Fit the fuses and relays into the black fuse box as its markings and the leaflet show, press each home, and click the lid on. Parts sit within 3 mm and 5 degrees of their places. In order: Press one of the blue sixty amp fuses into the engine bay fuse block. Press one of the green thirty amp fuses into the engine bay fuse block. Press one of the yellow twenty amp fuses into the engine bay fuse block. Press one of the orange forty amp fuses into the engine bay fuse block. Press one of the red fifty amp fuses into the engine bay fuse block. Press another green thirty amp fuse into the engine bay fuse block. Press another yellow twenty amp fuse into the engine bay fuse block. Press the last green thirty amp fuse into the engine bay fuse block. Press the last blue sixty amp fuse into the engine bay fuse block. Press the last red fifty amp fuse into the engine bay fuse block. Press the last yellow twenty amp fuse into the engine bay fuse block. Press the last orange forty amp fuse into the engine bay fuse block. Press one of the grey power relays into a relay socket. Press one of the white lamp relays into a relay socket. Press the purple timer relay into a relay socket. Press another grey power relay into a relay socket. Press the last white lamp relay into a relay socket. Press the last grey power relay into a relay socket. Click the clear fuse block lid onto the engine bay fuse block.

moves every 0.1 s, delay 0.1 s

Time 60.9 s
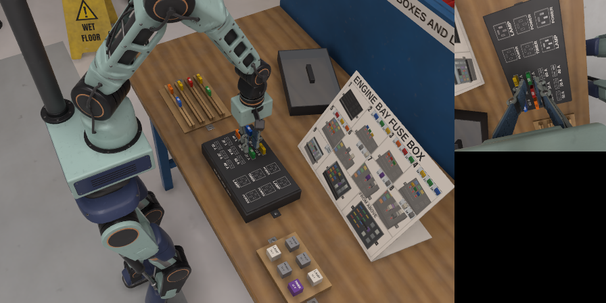C551 R511760474502600501411502454022e468619444

R471494540
R469497542
R469499542
R469499543
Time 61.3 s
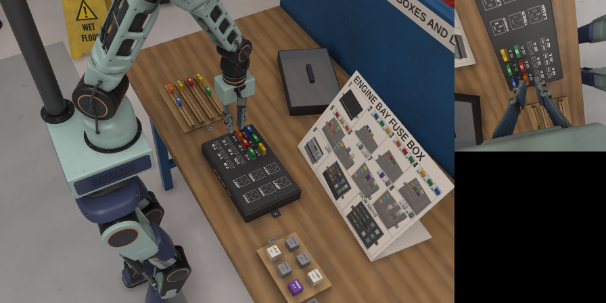C551 R498759492502600500411502454022e464616455

R469500543
R469500542
R469500543501500501500
R469500543
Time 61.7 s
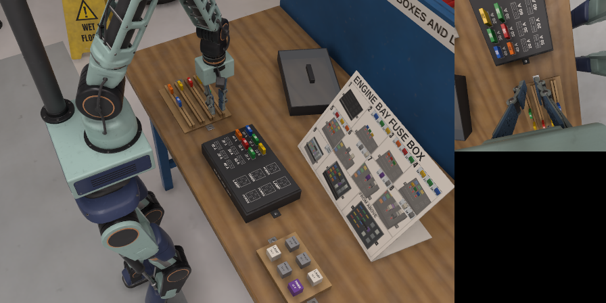C551 R484758510501600500411501454022e462615466

R469501543
R469501543e503506524
R469502543e503508525
R470503541e501509528
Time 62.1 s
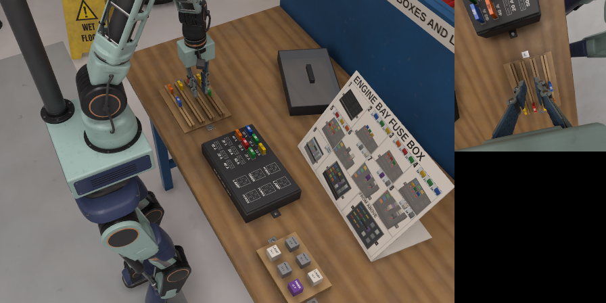C551 R472759527501600501411501454022e462618478

R472504538e499509527
R476506532501500501500e500510526
R481509526e501510523
R487511519e501510520
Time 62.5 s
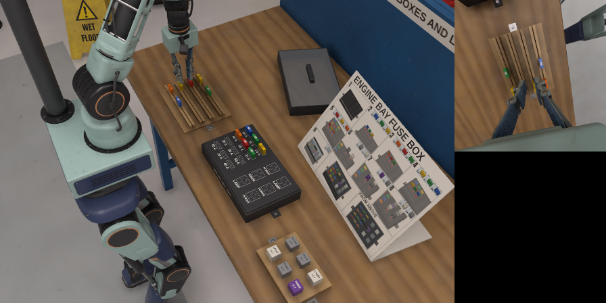C551 R459762543500600501411500454022e461622489

R491512512
R496510506
R499507502
hold
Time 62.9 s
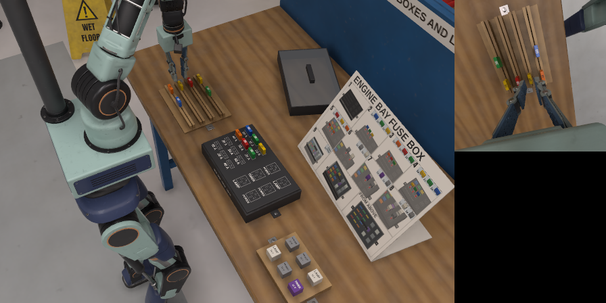C551 R457766547500600501411500454022e462625495

hold
hold
hold
hold
R500507499
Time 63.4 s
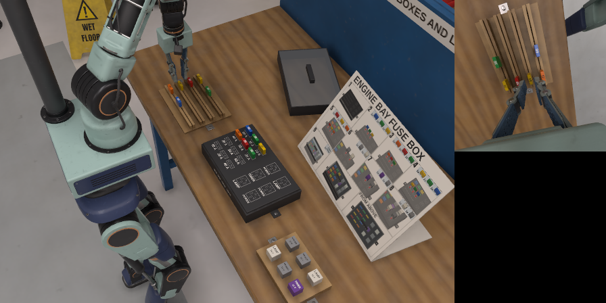C551 R457766547500600501411500454022e462625494

R501514498
R500516499
R500515500
R500511501
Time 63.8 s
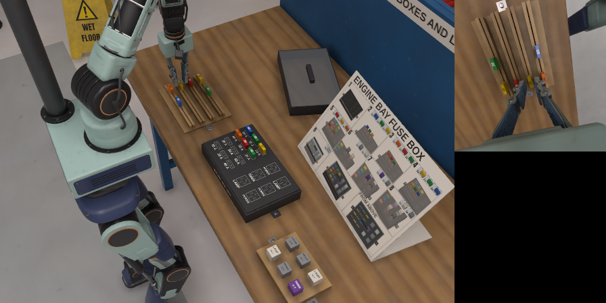C551 R457772546499600501411500454022e463628499

R500507500
R500503500
hold
hold
